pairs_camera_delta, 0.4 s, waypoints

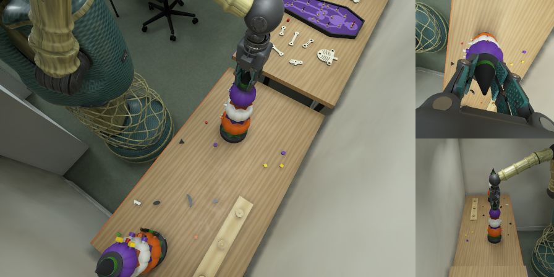R 126 -192 673, 1 38 92, 83 51 -21, 35. Base. Camera 947, -1 -38 -92

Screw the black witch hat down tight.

position x=+0 y=+0 z=+0 rotation rx=-0.4 ry=+0.1 rz=-0.2 grip=+8 | base forward=+0 left=+0 turn_left=+0.0
